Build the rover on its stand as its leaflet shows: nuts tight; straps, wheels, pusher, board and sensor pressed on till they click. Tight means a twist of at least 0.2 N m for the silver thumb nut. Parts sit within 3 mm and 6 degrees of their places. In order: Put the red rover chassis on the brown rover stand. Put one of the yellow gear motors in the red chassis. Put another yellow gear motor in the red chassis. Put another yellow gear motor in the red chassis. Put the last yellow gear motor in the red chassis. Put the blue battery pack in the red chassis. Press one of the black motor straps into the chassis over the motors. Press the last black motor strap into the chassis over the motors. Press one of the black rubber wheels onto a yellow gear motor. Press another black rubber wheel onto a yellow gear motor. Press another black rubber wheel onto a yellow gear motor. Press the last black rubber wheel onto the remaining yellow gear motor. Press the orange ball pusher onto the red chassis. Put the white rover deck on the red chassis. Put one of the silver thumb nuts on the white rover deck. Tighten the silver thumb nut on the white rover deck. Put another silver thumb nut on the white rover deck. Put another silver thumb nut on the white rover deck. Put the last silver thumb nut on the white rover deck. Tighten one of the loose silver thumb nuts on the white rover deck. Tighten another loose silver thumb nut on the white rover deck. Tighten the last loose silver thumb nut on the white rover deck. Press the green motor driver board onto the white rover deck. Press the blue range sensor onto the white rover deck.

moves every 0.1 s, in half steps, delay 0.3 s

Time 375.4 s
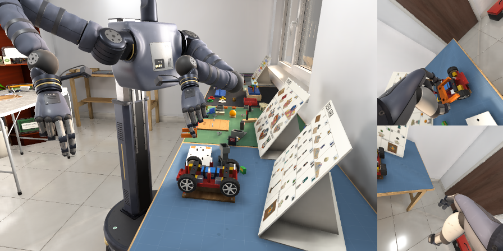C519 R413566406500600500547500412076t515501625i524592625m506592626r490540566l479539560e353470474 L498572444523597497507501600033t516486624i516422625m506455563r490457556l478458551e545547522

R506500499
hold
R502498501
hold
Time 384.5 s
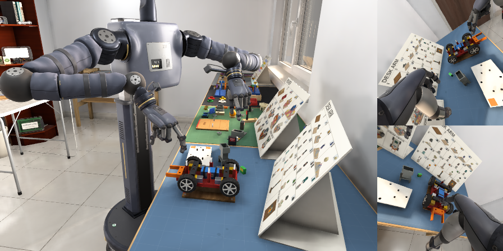C519 R482584446500600500590500457096t515488623i524606624m506607626r490540566l479539560e382532428 L545571492504600500484500599046t515495624i515412625m506456574r490460566l478461560e580532583

R554520587500480500500 L538490542499492502500
R556522584500480500500e594554515 L519494523
R556528577500482500500e591546520 L507498507
R551540562500484500500
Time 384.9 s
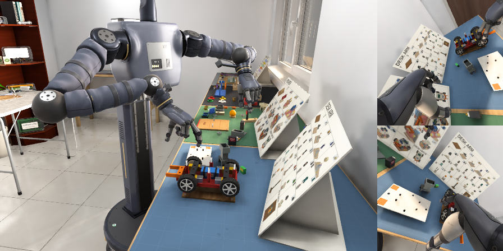C519 R494588465500600500596500471096t515488623i524606624m506607626r490540566l479539560e401547427 L557569505501600500476500597046t515495624i515412625m506456574r490460566l478461560e577524604

R544550546500486500500
R528552524501492498500
R511546509
R501526503
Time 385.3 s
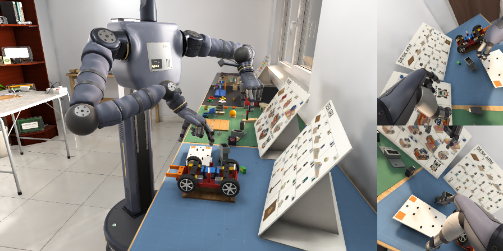C519 R507598481499600499599501485096t515488623i524606624m506607626r490540566l479539560e422560433 L559568507501600500476500597046t515495624i515412625m506456574r490460566l478461560e575522609

R500508500
R501500498500500500500
hold
hold
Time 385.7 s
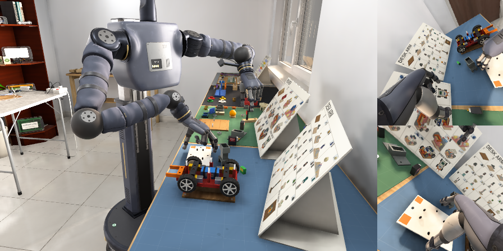C519 R509604483500600500599500486096t515488623i524606624m506607626r490540566l479539560e422562435 L558568507501600500476500597046t515495624i515412625m506456574r490460566l478461560e575522609

hold
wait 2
R499514502
R499530502500498500500
R500534500
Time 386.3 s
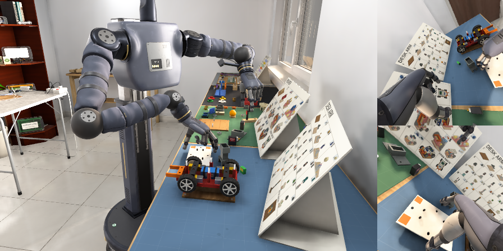C519 R509604483500600500599500486096t515488623i524606624m506607626r490540566l479539560e422562435 L558568507501600500476500597046t515495624i515412625m506456574r490460566l478461560e575522608

R500530500
R499518502
R499506502
hold
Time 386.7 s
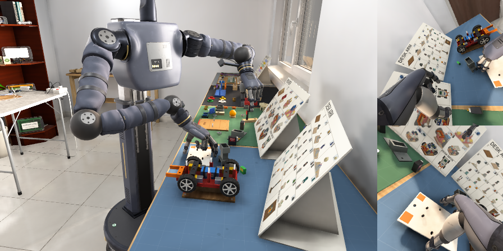C519 R509610483500600500599500487096t515488623i524606624m506607626r490540566l479539560e420564436 L558568507501600500476500597046t515495624i515412625m506456574r490460566l478461560e575522608

hold
Rt500510501i500495501m500495499
hold
Rt500508501i500493501m500496500
Rt500499500m500494500
Ri500499500
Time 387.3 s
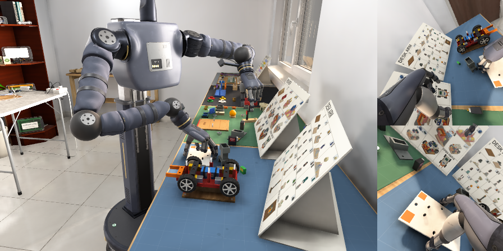C519 R509611483500600500599500487095t515493624i523603625m506604625r490540566l479539560e420564437 L558568507501600500476500597046t515495624i515412625m506456574r490460566l478461560e575522608

Rm500495500
R500498500t500512502i500496501m500498501
Rt500526502i500489502m500492501r500500497l500500498
R500494500t501538499i499483502m500485500l500500497
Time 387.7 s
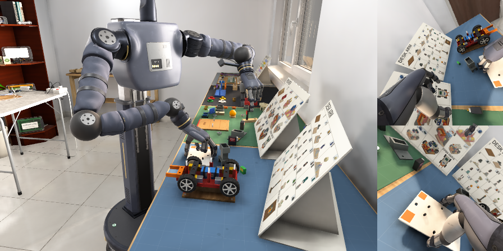C519 R509611483500600500599500487091t515493624i524599625m506598625r490540566l479539560e420564437 L558568507501600500476500597046t515495624i515412625m506456574r490460566l478461560e575522608

R500492500t502538498i499480502m500481499r500500497l501500497
R500482500r500500497l501501497
R500468500m499480499r500500497e510486487
R500456500r500500497l500500498
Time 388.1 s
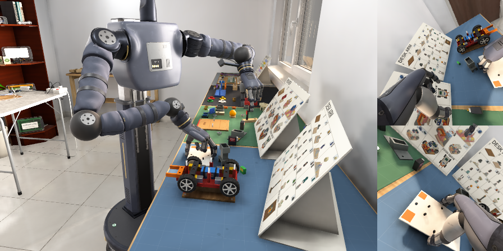C519 R509611483500600500599500487086t515498625i524599625m506599625r490540564l479539558e420564437 L558568507501600500476500597046t515495624i515412625m506456574r490460566l478461560e575522608

R500450500r500500497l500500498
R500450500
R500454500r499501497l500501498
R500468500
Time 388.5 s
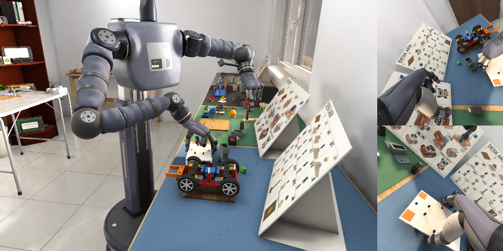C519 R509604483500600500599500487086t515498625i524599625m506599625r491540561l479540555e422562435 L558568507501600500476500597046t515495624i515412625m506456574r490460566l478461560e575522608

R500484500
Rr500501499l500501499
hold
hold
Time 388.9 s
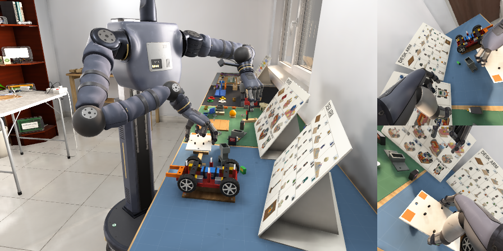C519 R509595483500600500599500487086t515498625i524599625m506599625r490541558l479540552e424560433 L558568507501600500476500597046t515495624i515412625m506456574r490460566l478461560e575522608

Rm500481499r500501499l500501499
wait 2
R502478489500492500500
R502458478500482500500
R503456464500472500500
R504466455500466500500
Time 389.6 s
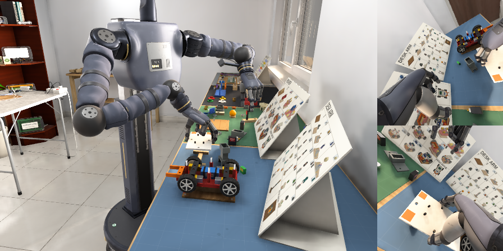C519 R509594483500600500599500488086t515498625i524599625m506599625r490542556l478542551e424558432 L558568507501600500476500597046t515495624i515412625m506456574r490460566l478461560e575522608

R505476454502464501500
R505484454502464501500
R505490454501464498500e478454479
R505494454501464498500
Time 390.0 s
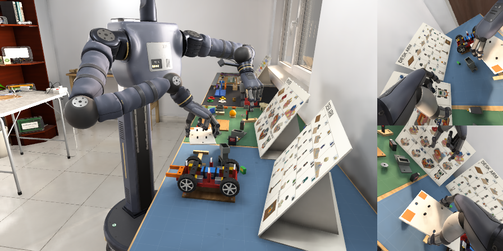C519 R510586476500600499600500507086t515498625i524599625m506599625r490542556l478542551e421550426 L558568507501600500476500597046t515495624i515412625m506456574r490460566l478461560e575522608

R506496452500464500500
R506496452500464500500
R503498453500464500500
R505498454500464500500
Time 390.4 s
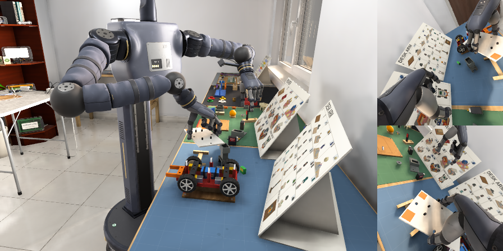C519 R511584466500600500594500534086t515498625i524599625m506599625r490542556l478542551e417540421 L558568507501600500476500597046t515495624i515412625m506456574r490460566l478461560e575522609

R505498454500464500500
R505498454500462500500
R505498454500462500500
R507498455500464500500
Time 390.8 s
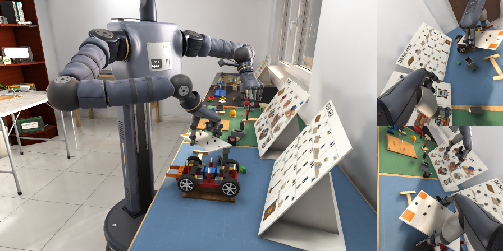C519 R512583455500600500582500558086t515498625i524599625m506599625r490542556l478542551e417536420 L558568507501600500476500597046t515495624i515412625m506456574r490460566l478461560e575522609

R505498454500464500500
R505498454500462500500
R505498454500462500500
R505498454500464500500
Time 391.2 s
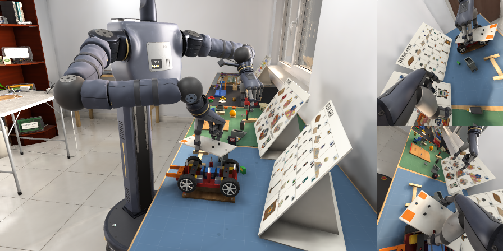C519 R513583445500600500563500578086t515498625i524599625m506599625r490542556l478542551e422536420 L558568507501600500476500597046t515495624i515412625m506456574r490460566l478461560e575522609

R505502454499464502500
R506506456499466502500e549484504
R503520469500474500500
R503530480498484499500
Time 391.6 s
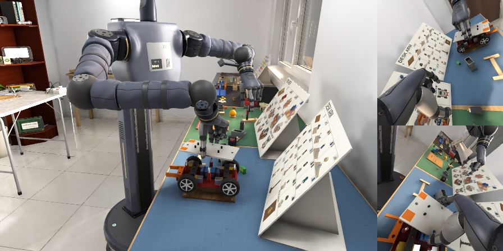C519 R514583435500600501538499592086t515498625i524599625m506599625r490542556l478542551e431535420 L558568507501600500476500597046t515495624i515412625m506456574r490460566l478461560e575522608

R501524491498492499500
hold
hold
R499500502499500502500
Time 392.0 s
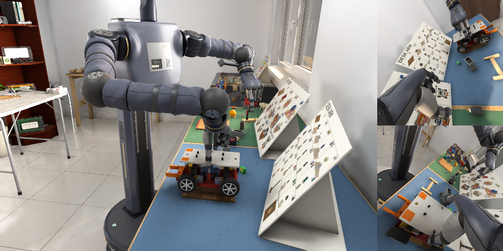C519 R515588427500600501518499598086t515498625i524599625m506599625r490542556l478542551e439534422 L558568507501600500476500597046t515495624i515412625m506456574r490460566l478461560e575522608

hold
R500498500
hold
hold
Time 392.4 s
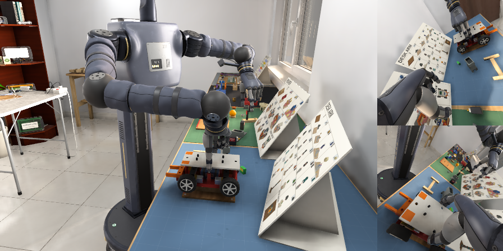C519 R515588427500600501518499598086t515498625i524599625m506599625r490542556l478542551e440534422 L558568507501600500476500597046t515495624i515412625m506456574r490460566l478461560e575522608

hold
R499506502
R497512501
R497516501
R500514500t501536498i498479502r499501500
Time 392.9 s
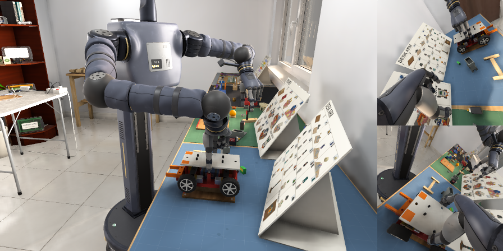C519 R515588427499600500518500598086t515498625i524599625m506599625r490542556l478542551e440534422 L558568507501600500476500597046t515495624i515412625m506456574r490460566l478461560e575522608

R500514500
R500514500500502500500
R500514500
R500510500
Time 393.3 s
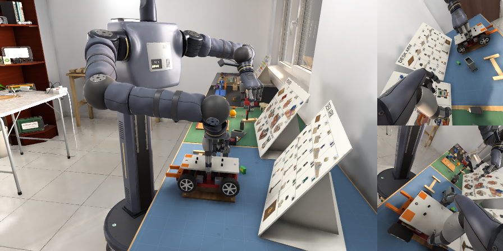C519 R515591427499600501518500598086t515498625i524599625m506599625r490542556l478542551e440536422 L558568507501600500476500597046t515495624i515412625m506456574r490460566l478461560e575522608

R500506500
hold
hold
hold
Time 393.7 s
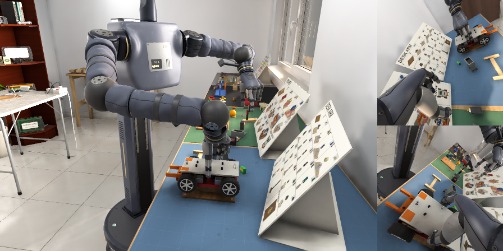C519 R515594427499600501519500598086t515498625i523599625m506599625r489543556l478542551e440537423 L558568507501600500476500597046t515495624i515412625m506456574r490460566l478461560e575522608

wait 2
Rt500518501i499490501m500490500
Rt500501500i500500501m500499500
Rt500499500i500502500m500502500
Rt500498500i500502500m500503500
Rt500498500i500503499m500504500
Rt500494499i500504499m500505500r500499502l500499501
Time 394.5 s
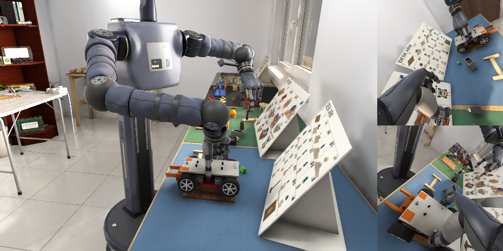C519 R515594427499600501519500598089t515496624i523601626m506600625r489543556l478542551e440537423 L558568507501600500476500597046t515495624i515412625m506456574r490460566l478461560e575522608

Rt500494499i500504499r501497503l501497503
Rr500498506l501498506
Rr500499504l501498505
Rr500500503l500500502
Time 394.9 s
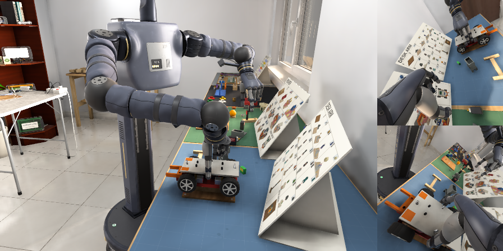C519 R515594427499600501519500598096t515491624i523605625m506605625r490542557l478542551e440537423 L558568507501600500476500597046t515495624i515412625m506456574r490460566l478461560e575522608

Rr500500502l500500502
Rt501499500r500500502
Rr500500502l501499502
Rr500500502l500500502
Rr500500502l500500502
Rl500500501
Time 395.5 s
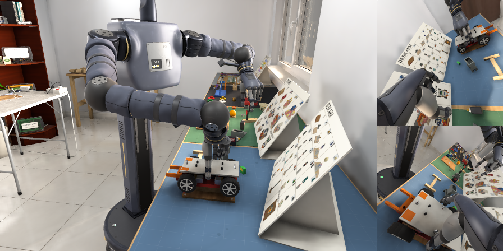C519 R515594427499600501519500598096t515488623i523606624m506606625r490540564l478539558e440537423 L558568507501600500476500597046t515495624i515412625m506456574r490460566l478461560e575522608

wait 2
R500492500
R500480500
R500472500
R499472502
R499478502
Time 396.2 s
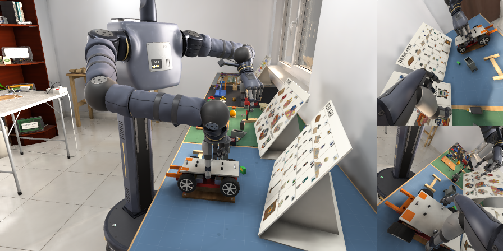C519 R515593427499600501519500598096t515487623i523606624m506606625r490540566l478539560e440537423 L558568507501600500476500597046t515495624i515412625m506456574r490460566l478461560e575522608

hold
hold
hold
hold
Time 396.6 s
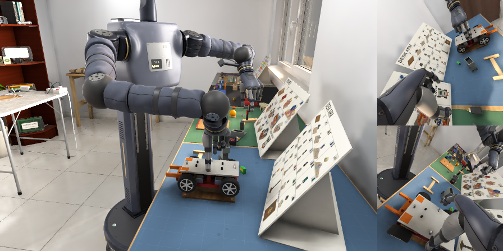C519 R515588427499600500519500598096t515487623i523606624m506606625r490540566l478539560e439535422 L558568507501600500476500597046t515495624i515412625m506456574r490460566l478461560e575522608

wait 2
R503488523500502500500t500508501i500492501m500491500 L500484500
R506478548500504500500t500512501i500488501m500488500 L500464500
R502482577498506499500t500514501i500487500m500488500e480498495 L499448502
R496492598501508498500t500510501i500488500m500488500 L499442502
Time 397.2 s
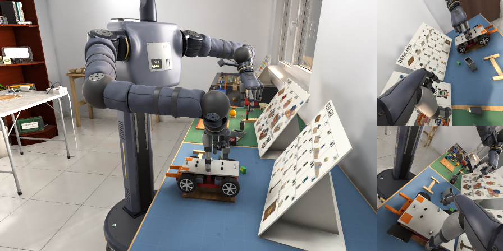C519 R515588428499600501519500598096t515487623i523606624m506606625r490540566l478539560e439535422 L558568507501600500476500597046t515495624i515412625m506456574r490460566l478461560e575522608

R488496608501508498500i500487500m500488500 L500450500
R487500609500508500500i500487500m500488500 L500464500
R487500609502508501500t500502498i500488500m500488500 L500482500
R488500608503508499500t500507499i500495500m500495500 L500494500
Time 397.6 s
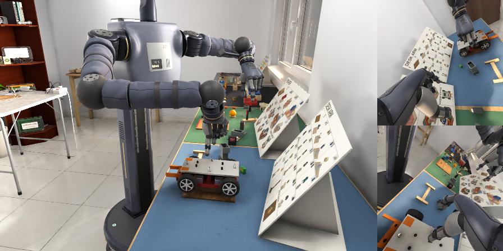C519 R514584449500600500524500597067t515504626i523586625m506587625r490540566l478539560e434536421 L558556507501600500476501597046t515495624i515412625m506456574r490460566l478461560e576518608

R492500608501508498500t500510499i500496500m500495500e510510506
R497500608500508500500t500512500m500497500e524508507
R504500608500510500500t500503500e538512514
R511500608500510500500t500512499i500492499m500492498r500500498l501501498
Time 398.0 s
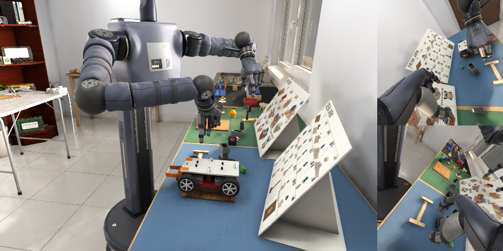C519 R512585470500600500530500596053t515508624i523576625m506577625r490540566l478539560e433539422 L559553507501600500476500597046t515495624i515412625m506456574r490460566l478461560e576518607

R520498606503508499500t500504500i500499500m500499500r500500501l501500500
R525500605503508499500t500510499i500496500m500496499r500500499l500500499 L500500500
R533500603500510500500t500499501i500504501m500503501r500500501l500500501
R539500601500510500500
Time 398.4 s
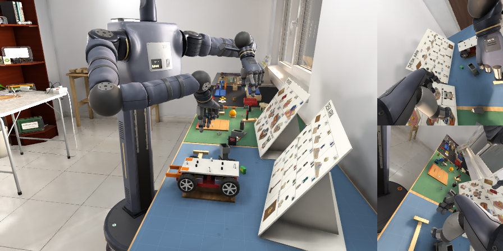C519 R514584494500600500536501593036t515520624i523571625m506571624r490540565l479539559e441541425 L558553507501600500476500597046t515495624i515412625m506456574r490460566l478461560e576518607

R546498596501510498500
R549500596501510498500
R550504594499510497500
R548510593498508499500
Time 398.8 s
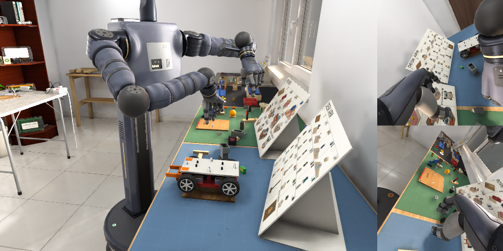C519 R523584519499600500543500590038t515521625i523574626m506573625r490540566l479539559e462546438 L559553507501600500476500597046t515495624i515412625m506456574r490460566l478461560e577518607

R541528586500508500500
R534548575501508498500e534520563
R519566554
R508574533501502498500
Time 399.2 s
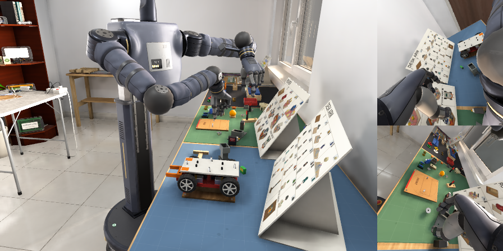C519 R534587539499600500549501587038t515520625i523574626m506573625r490540566l479539560e477549454 L559553507501600500476500597046t515495624i515412625m506456574r490460566l478461560e576518607

R502568515501502498500e483546527
R501552506e476546523
R499530502e483530516
hold
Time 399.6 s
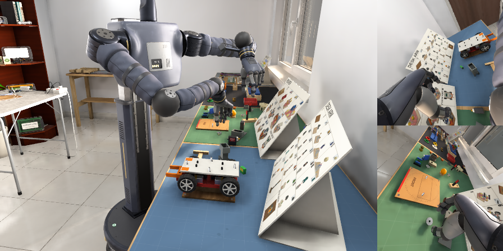C519 R537602548500600500552500586038t515520625i523574626m506573625r490540566l479539560e478556463 L559553507501600500476500597046t515495624i515412625m506456574r490460566l478461560e576518607

hold
hold
hold
hold
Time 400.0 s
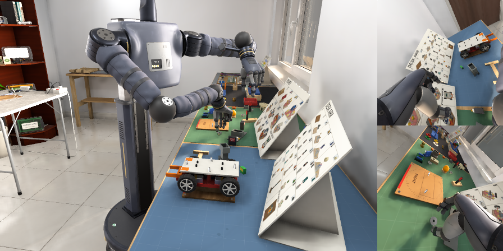C519 R537606548500600500552500586038t515520625i523574626m506573625r490540566l479539560e476560465 L559553507501600500476500597046t515495624i515412625m506456574r490460566l478461560e576518607

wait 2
R500514500
R498528499
R498534499
R499530497
R498516499
R500506500
